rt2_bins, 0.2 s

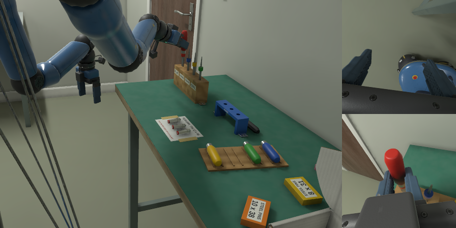R 772 148 999, 89 5 -46, 6 -100 0, 24. L 469 376 777, 4 0 -100, 2 -100 0, 94. Base. Camera -262 -765 1347, 66 61 -43, 70 -72 5

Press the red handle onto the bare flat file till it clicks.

0 128 128 128 128 128 128 255 128 128 128 128 128 128 0 128 128 128
